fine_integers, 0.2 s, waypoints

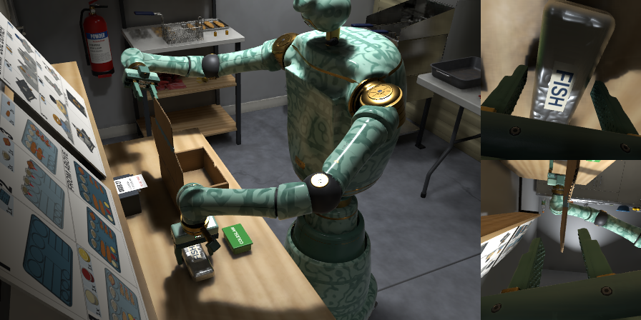R 563 -277 275, 4 96 -26, -95 -5 -32, 40. L 584 200 24, -1 -19 -98, 100 -2 -1, 75. Base. Camera 827 1051 867, -34 -78 -53, -91 41 0
56288,-27746,27533,-15442,11358,8262,4034,58424,20028,2445,21495,20998,-2154,7500,0,0,0

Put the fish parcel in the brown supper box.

56318,-27735,27500,-15432,11350,8269,4034,58437,19850,1786,21486,20981,-2117,7500,-3,-1,-1
